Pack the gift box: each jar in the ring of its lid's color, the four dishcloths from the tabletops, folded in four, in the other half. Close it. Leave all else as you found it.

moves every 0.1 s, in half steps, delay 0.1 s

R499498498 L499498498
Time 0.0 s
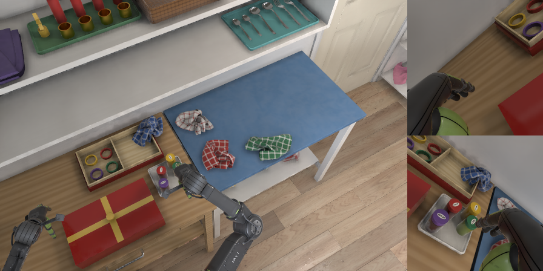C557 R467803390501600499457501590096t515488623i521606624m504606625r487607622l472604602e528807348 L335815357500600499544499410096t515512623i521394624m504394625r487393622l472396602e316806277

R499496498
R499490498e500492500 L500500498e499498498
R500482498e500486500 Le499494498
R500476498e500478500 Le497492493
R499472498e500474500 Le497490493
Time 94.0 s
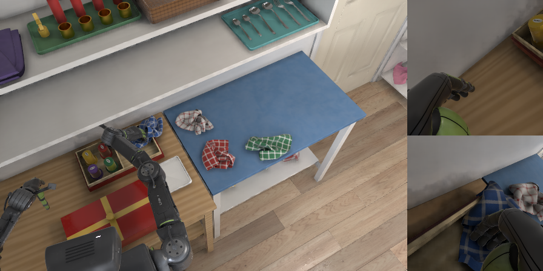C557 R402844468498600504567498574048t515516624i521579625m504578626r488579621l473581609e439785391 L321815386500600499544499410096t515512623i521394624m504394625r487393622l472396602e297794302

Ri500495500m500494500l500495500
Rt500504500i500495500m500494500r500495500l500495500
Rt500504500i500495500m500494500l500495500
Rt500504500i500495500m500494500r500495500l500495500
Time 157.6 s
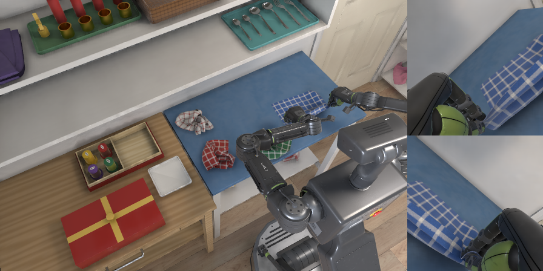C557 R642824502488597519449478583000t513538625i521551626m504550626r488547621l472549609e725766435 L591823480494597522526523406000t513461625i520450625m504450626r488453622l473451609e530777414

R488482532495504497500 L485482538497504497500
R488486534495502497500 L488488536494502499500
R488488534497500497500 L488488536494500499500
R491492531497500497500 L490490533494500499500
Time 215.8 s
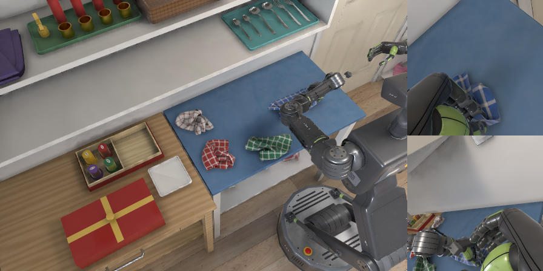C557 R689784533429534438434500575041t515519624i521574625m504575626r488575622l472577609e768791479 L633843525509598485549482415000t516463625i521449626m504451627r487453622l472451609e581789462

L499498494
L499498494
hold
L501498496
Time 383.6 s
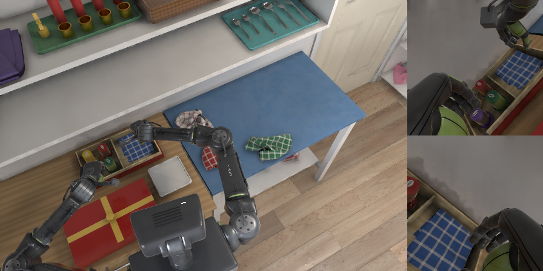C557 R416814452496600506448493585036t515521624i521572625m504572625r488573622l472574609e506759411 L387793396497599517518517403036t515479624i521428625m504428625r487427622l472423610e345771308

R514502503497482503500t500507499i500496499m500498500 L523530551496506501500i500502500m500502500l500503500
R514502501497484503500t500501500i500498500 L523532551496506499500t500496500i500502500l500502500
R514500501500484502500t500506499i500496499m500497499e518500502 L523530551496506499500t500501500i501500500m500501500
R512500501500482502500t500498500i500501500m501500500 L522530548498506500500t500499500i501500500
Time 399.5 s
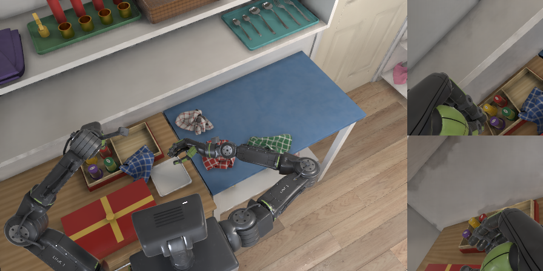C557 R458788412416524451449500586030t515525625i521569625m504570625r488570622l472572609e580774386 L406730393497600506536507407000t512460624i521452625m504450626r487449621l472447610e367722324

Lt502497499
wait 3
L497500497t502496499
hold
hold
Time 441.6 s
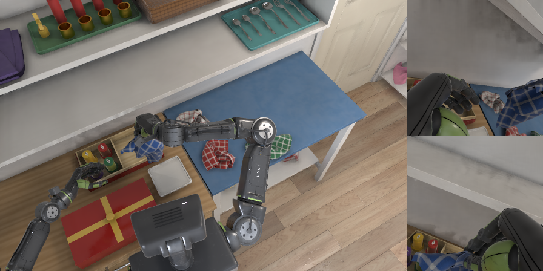C557 R431748414456589506457473586000t515538626i522552626m504552626r488547622l472549609e537732403 L393774388588534532535500406050t515486624i521421625m503421625r488420622l472418609e343767276

L510486500528504511500i500504500m500505500r500505500
L510484500532504512500t500497500i500504500m500503500r500503500l500503500
L508484500532502512500t501497500i500501500m500501500
L508484500532502512500t500499500i500502500m500501500
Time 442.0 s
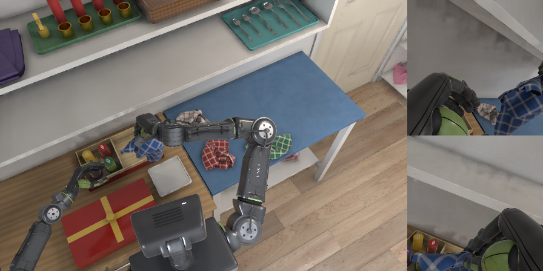C557 R431748414456589506457473586000t515538626i522552626m504552626r488547622l472549609e537732403 L394772389587534537532521407039t515480624i521425625m504427625r488426622l472424609e343770276

L510484500532504512500t500497499m500502499
L510486502533504510500t500501500m500501500
L508486502533504510500t500501500
L508484500532504512500e512566517
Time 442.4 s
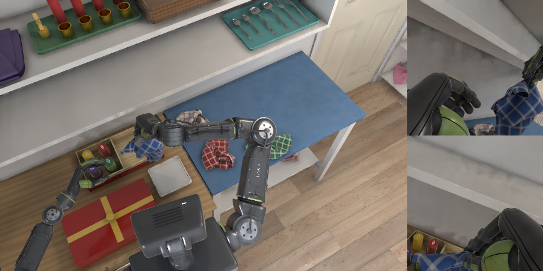C557 R431748414456589506457473586000t515538626i522552626m504552626r488547622l472549609e537732403 L396769390585531543527544415034t515477624i521427625m504428625r488427622l472425609e344778277

L508484500532502512500e518574521
L508486502532502512500e521576523
L508484502532504512500e526576531
L510484500534504512500e531578534
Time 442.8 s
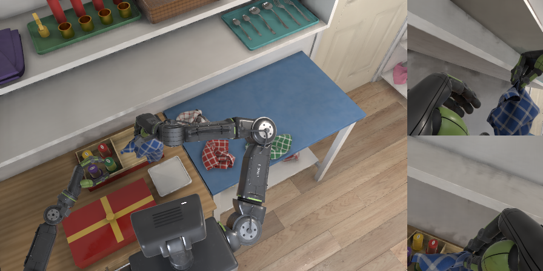C557 R431748414456589506457473586000t515538626i522552626m504552626r488547622l472549609e537732403 L397766390583528548520565427036t515479624i521427625m504428625r488427622l472425609e347792280

L510486502534502512500e537574537
L510488502532502512500
L512486503532504512500
L515484506533504510500
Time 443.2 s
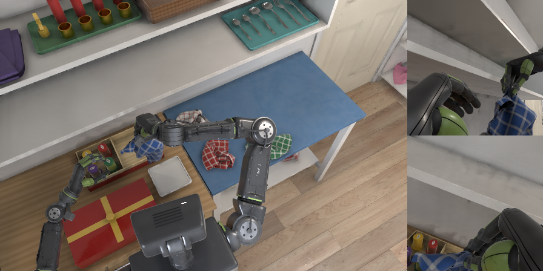C557 R431748414456589506457473586000t515538626i522552626m504552626r488547622l472549609e537732403 L399763391582524552511583445036t515479624i521427625m504428625r488427622l472425609e354807288

L521482509531504509500
L524480512530504511500
R502498499 L526480512532504512500
L528480513532504512500
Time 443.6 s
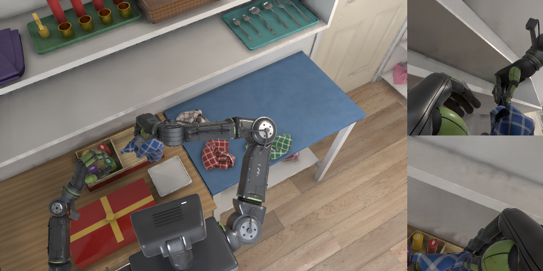C557 R431748414456589506457473586000t515538626i522552626m504552626r488547622l472549609e537732403 L402760393582518555503594466036t515479624i521427625m504428625r488427622l472425609e362816298

L528484513532502512500
L528486513530502511500e529510550
L531486515522502509500
L535488518511502505500
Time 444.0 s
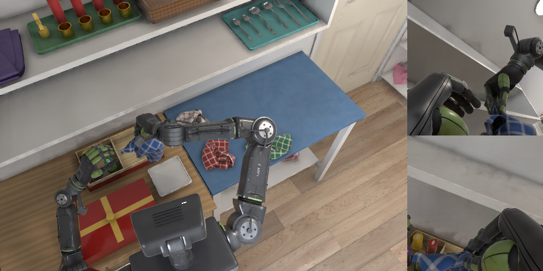C557 R432748414456589506457473586000t515538626i522552626m504552626r488547622l472549609e537732403 L408756396582511556494599489036t515479624i521427625m504428625r488427622l472425609e369820310

L538490521
L536494521
L529494517
L522496511
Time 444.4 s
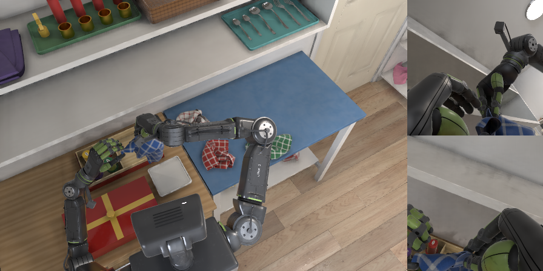C557 R432748414456589506457473586000t515538626i522552626m504552626r488547622l472549609e537732403 L415754401582510556491599494036t515479624i521427625m504428625r488427622l472425609e372820317

L511498505
hold
L500498498
hold
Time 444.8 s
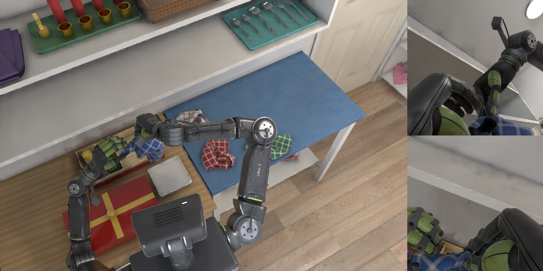C557 R432748414456589506457473586000t515538626i522552626m504552626r488547622l472549609e537732403 L418754403582510556492599494036t515479624i521427625m504428625r488427622l472425609e374820319

hold
hold
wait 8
Le492496498
Le478484491
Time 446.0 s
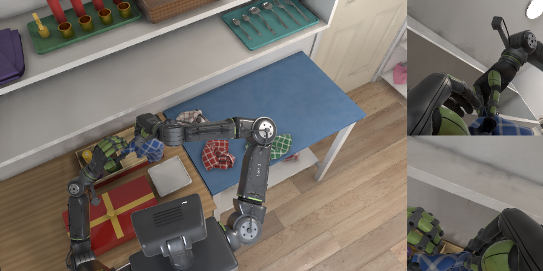C557 R432748414456589506457473586000t515538626i522552626m504552626r488547622l472549609e537732403 L418754403582510556492599494036t515479624i521427625m504428625r488427622l472425609e374820319

Le464474486
Le461468483
Le462468485
Le464466486
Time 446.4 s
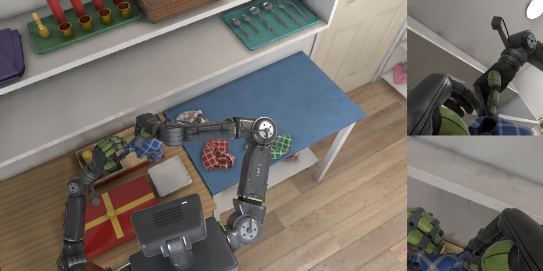C557 R432748414456589506457473586000t515538626i522552626m504552626r488547622l472549609e537732403 L418754403582510556492599494036t515479624i521427625m504428625r488427622l472425609e367815316

L502500499e468466488
Le477474493
hold
hold
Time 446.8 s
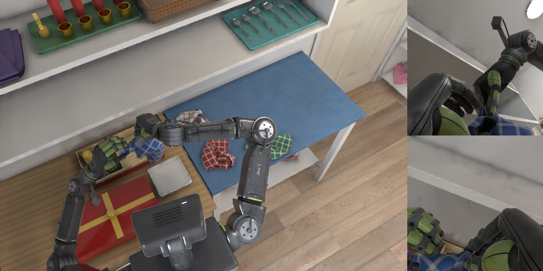C557 R432748414456589506457473586000t515538626i522552626m504552626r488547622l472549609e537732403 L418754403582510556492599494036t515479624i521427625m504428625r488427622l472425609e360809313

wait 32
Lt500496500i500503500m500505500r500506500l500505500
hold
Lt500496500i500503500m500505500r500506500l500505500
Lt500496500i500503500m500505500r500506500l501505500
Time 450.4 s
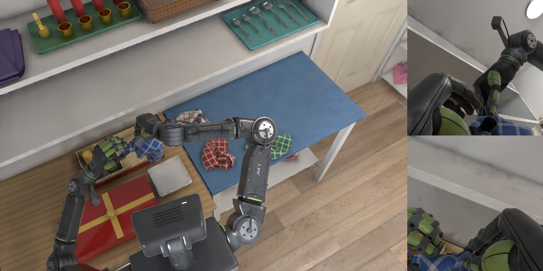C557 R432748414456589506457473586000t515538626i522552626m504552626r488547622l472549609e537732403 L418754403582510556492599494031t515476624i521429625m504431625r488431622l472429609e360809313

Li500503500m500505500r500506500l501505500
Lt500497500i500503500m500505500r500506500l500506500
Lt500496500i500503500m500505500r500506500l500505500
Li500503500m500505500r500506500l500505500
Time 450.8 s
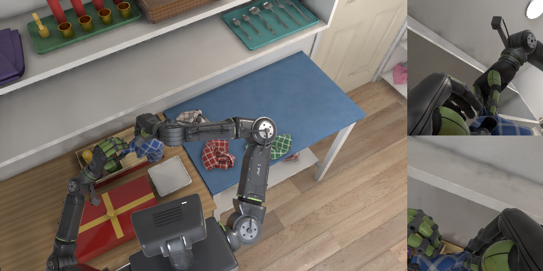C557 R432748414456589506457473586000t515538626i522552626m504552626r488547622l472549609e537732403 L418754403582510556492599494022t515473624i521433625m504437625r488438622l473435609e360809313

Lt500496500i500503500m500505500r500506500l500506500
Lt500496500i500503500m500505500r500506500l500506500
Lt500496500i500503500m500505500r500506500l500506500
Lt500496500i500503500m500505500r500506499l500506500
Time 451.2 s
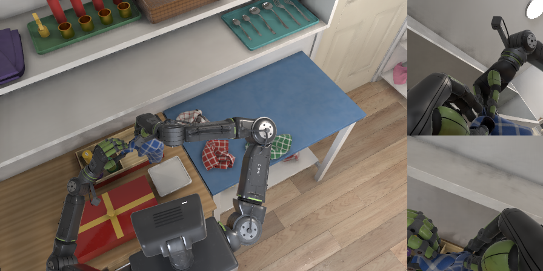C557 R432748414456589506457473586000t515538626i522552626m504552626r488547622l472549609e537732403 L418754403582510556492599494013t515468624i521436625m504443625r488445622l472442609e360809313

Lt500496500i500498500m500505499r500506499l500506500
Lt500496500m500505499l500506500
Lt500496500m500505500
Lt500496500m500504500
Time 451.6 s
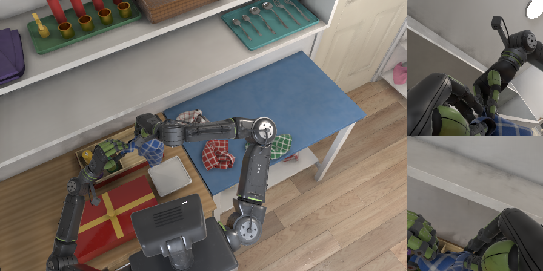C557 R432748414456589506457473586000t515538626i522552626m504552626r488547622l472549609e537732403 L418754403582510556492599494005t515464624i521437625m504449625r487452621l472449610e360809313

Lt500495500i500499500
hold
Lt499494500
Lt499493499i500499500
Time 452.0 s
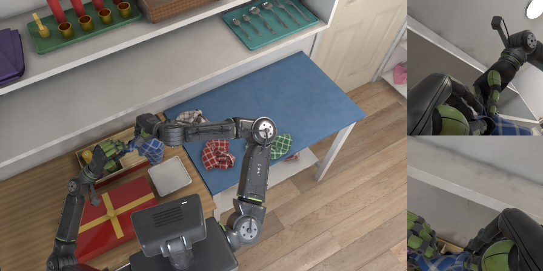C557 R432748414456589506457473586000t515538626i522552626m504552626r488547622l472549609e537732403 L418754403582510556492599494002t516460625i521435625m504451626r488453621l472451610e360809313

hold
Lt500496498i501500500r500496500l500496500
Lt500492497i500503500m500504498
Lt500488495i500505499m500506497
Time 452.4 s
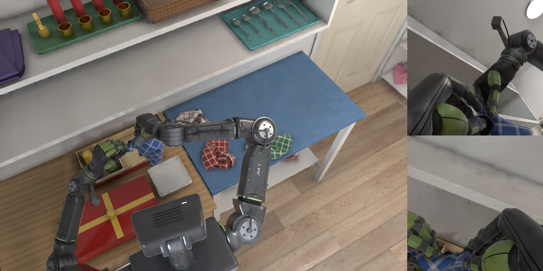C557 R432748414456589506457473586000t515538626i522552626m504552626r488547622l472549609e537732403 L418754403582510556492599494001t516458625i521434625m504450626r488452621l472450609e360809313

Li500505499
hold
hold
Lt499493497
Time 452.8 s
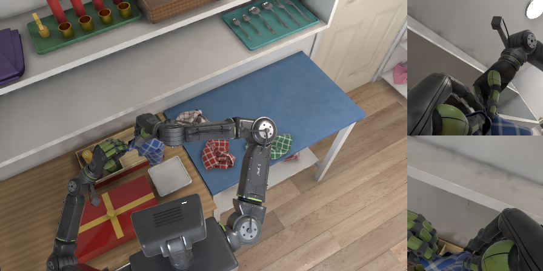C557 R432748414456589506457473586000t515538626i522552626m504552626r488547622l472549609e537732403 L418754403582510556492599494000t517453623i521437625m503451626r488449621l472447610e360809313

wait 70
B499496499
B497487498
B495475496
B493464493
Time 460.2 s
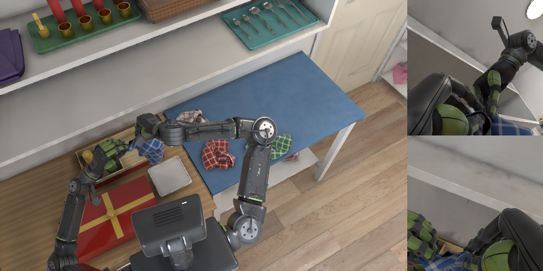C557 R433748415456590507457473586000t515538626i522552626m504552626r488547622l472549609e539732404 L419755403582510556492600494000t517452623i521437625m503451626r488449621l472447610e362809314

B491454491
B489446490
B488441489
B488439488
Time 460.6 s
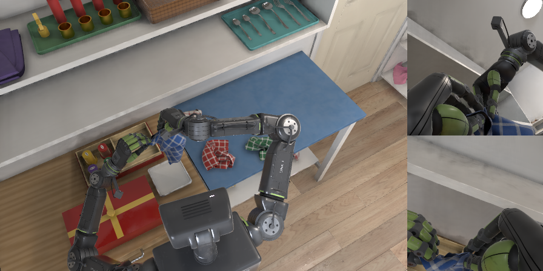C557 R455748421456589507460473587000t515538626i522552626m504552626r488547622l472549609e561732407 L442754410584510554492599494000t517452623i521437625m503451626r488449621l472447610e381808322

B488439489
B488441489
L499498498 B489445490
B490452491
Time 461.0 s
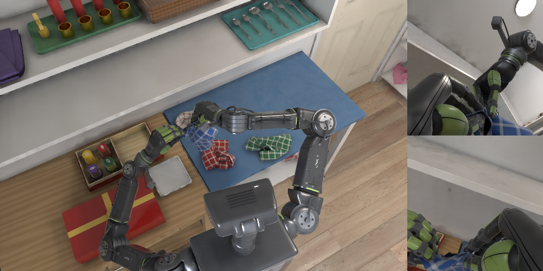C557 R485748428456589509463473589000t515538626i522552626m504552626r488547622l472549609e590732410 L471754417585510551491599494000t517452623i521437625m503451626r488449621l472447610e408809331

B492461493
B494471494
B497483497
B500493498
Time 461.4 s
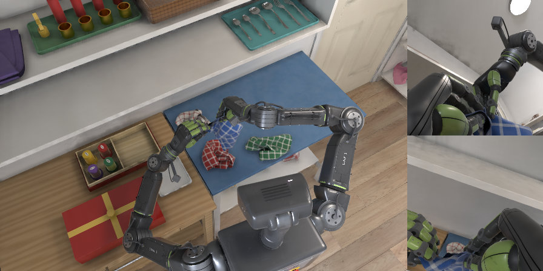C557 R507748432456589510465473589000t515538626i522552626m504552626r488547622l472549609e609732412 L492754422586511549491599495000t517452623i521437625m503451626r488449621l472447610e426809337

B504496492
B509491481
B514483469
B518476459
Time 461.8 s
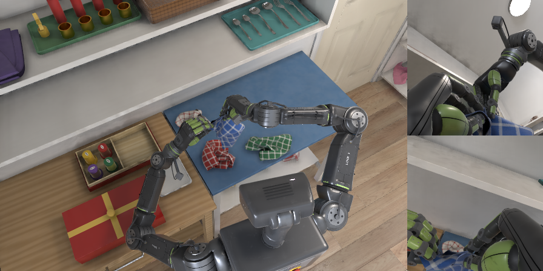C557 R510748434457590512467472590000t515538626i522552626m504552626r488547622l472549609e615732413 L495754424588510547492600495000t517452623i521437625m503451626r488449621l472447610e429809342

B523470448
B526465440
B529461432
B531458427
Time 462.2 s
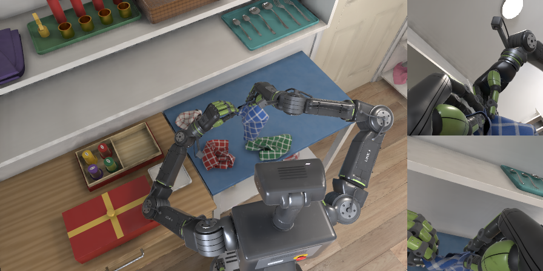C557 R538748451459589517481473594000t515538626i522552626m504553626r488547622l472549609e638732413 L522754444594510533490599496000t517452623i521437625m503451626r488449621l472447610e443809372

B533455423
B533454423
B534454421
B532456424
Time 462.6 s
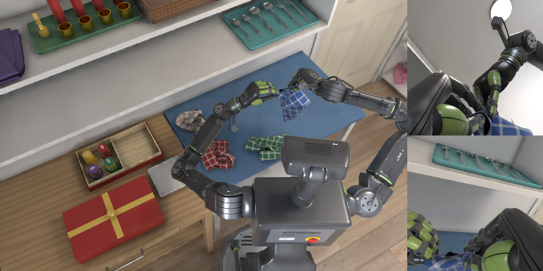C557 R582748467464589526502473596000t515538626i522552626m504553626r488547622l472549609e671732408 L565754464599510511490599498000t517452623i521437625m503451626r488449621l472447610e472809411

B530458427
B528461433
B526466440
B522471449
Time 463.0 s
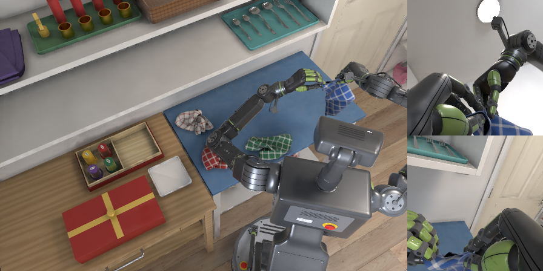C557 R628748473470589534523473593000t515538626i522552626m504553626r488547622l472549609e701732396 L610754473599510489490599501000t517452623i521437625m503452626r488449621l472447610e508809442

B518477460
B514483470
B508490481
B503496492
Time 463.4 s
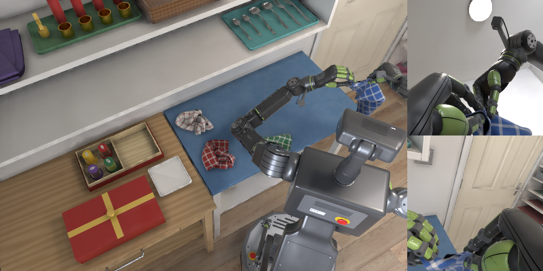C557 R655748472474589537535473590000t514538626i522552626m504553626r488547622l472549609e717732386 L638754474597511477490599502000t517452623i521437625m503452626r488449621l472447610e531809457

hold
hold
hold
hold
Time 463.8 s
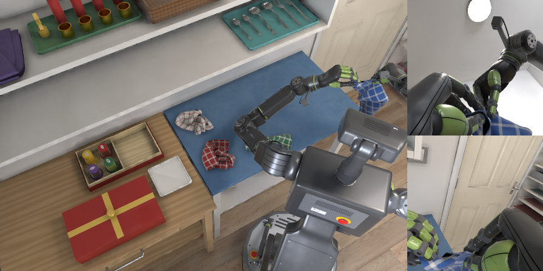C557 R657748471475589538536472589000t514538626i522552626m504553626r488547622l472549609e718732385 L639754474596510476490599502000t517452623i521437625m503452626r488449621l472447610e534809458

hold
hold
hold
hold
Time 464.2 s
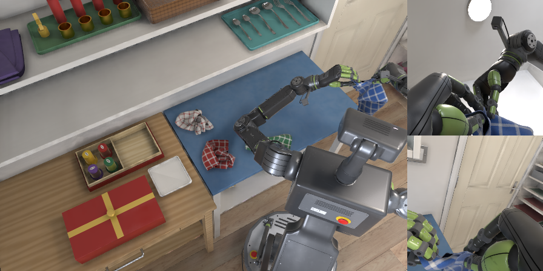C557 R657748472475589537536473589000t514538626i522552626m504553626r488547622l472549609e719732385 L640754474596510476490599502000t517452623i521437625m503452626r488449621l472447610e534809458

hold
hold
hold
hold
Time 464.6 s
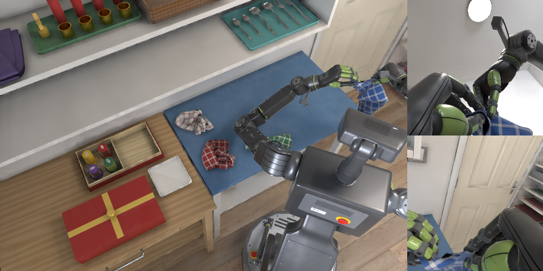C557 R657748471475589537536473589000t514538626i522552626m504553626r488547622l472549609e719732385 L640754474596510476490599502000t517452623i521437625m503452626r488449621l472447610e534809458

hold
hold
hold
hold
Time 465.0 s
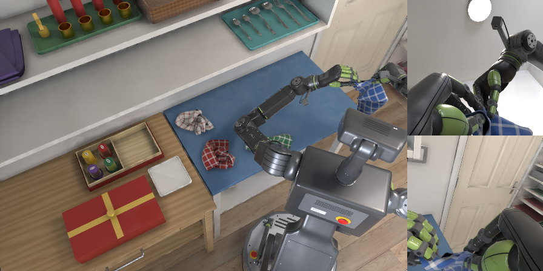C557 R657748471475589537536473589000t514538626i522552626m504553626r488547622l472549609e719732385 L640754474596510476490599502000t517452623i521437625m503452626r488449621l472447610e534809458

hold
hold
hold
hold
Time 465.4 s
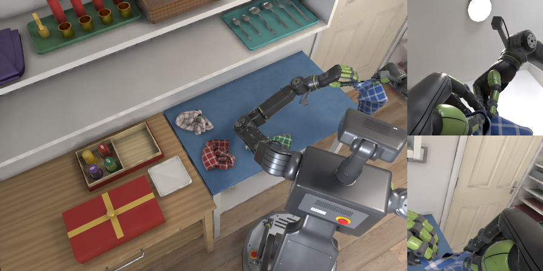C557 R657748471475589537536473589000t514538626i522552626m504553626r488547622l472549609e719732385 L640754474596510476490599502000t517452623i521437625m503452626r488449621l472447610e534809458

hold
hold
hold
hold
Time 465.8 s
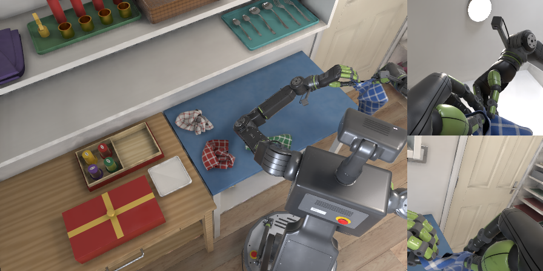C557 R657748471475589537536473589000t514538626i522552626m504553626r488547622l472549609e719732385 L640754474596510476490599502000t517452623i521437625m503452626r488449621l472447610e534809458

hold
hold
hold
hold
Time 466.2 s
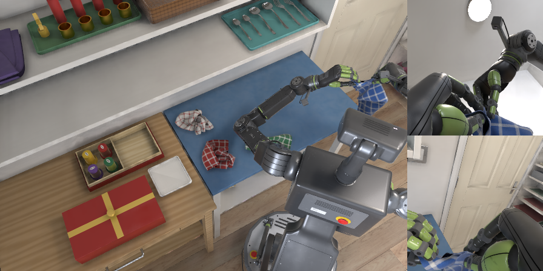C557 R657748471475589537536473589000t514538626i522552626m504553626r488547622l472549609e719732385 L640754474596510476490599502000t517452623i521437625m503452626r488449621l472447610e534809458

hold
hold
hold
hold
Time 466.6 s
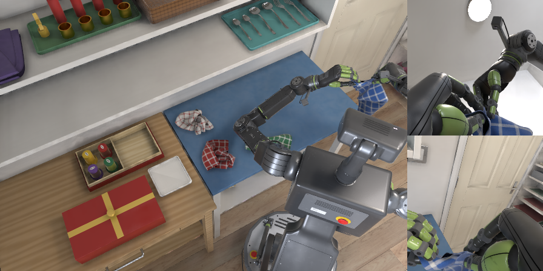C557 R657748471475589537536473589000t514538626i522552626m504553626r488547622l472549609e719732385 L640754474596510476490599502000t517452623i521437625m503452626r488449621l472447610e534809458

hold
hold
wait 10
R494496509 L494496509
R486494524 L486494524e510506500
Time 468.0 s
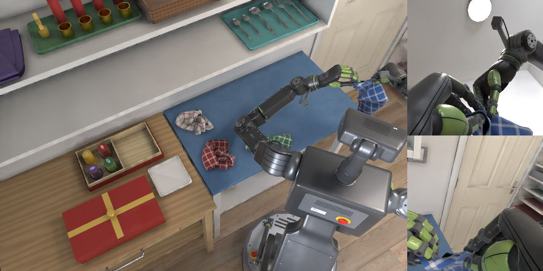C557 R657748471475589537536473589000t514538626i522552626m504553626r488547622l472549609e719732385 L640754474596510476490599502000t517452623i521437625m503452626r488449621l472447610e534809458

R479494536 L481492537e516508500
R476494544 L477494544e516504502
R475492546 L475492547e516500504
R477492544 L477492546e519500505
